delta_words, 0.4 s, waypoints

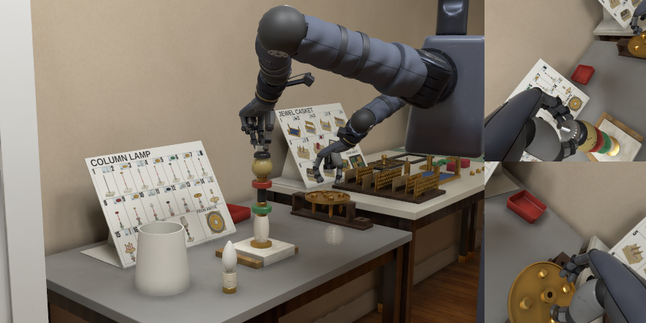R 277 427 1951, 0 100 0, -80 0 60, 44, tips 15 17 125, 24 76 126, 6 76 125, -10 41 66, -21 39 59. L 52 258 1599, 1 100 0, 42 -1 -91, 25, tips 14 -24 124, 24 -64 126, 7 -65 125, -10 -43 56, -22 -42 51. Base. Camera 560, 0 19 98, 100 0 0

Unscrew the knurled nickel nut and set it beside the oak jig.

R right 0 open 1t500500500i500500500m500500500r500500501l500500499 L right 0 ccw 45 close 15t504481496i498511497m499509496r500499500l500500500 B500500500
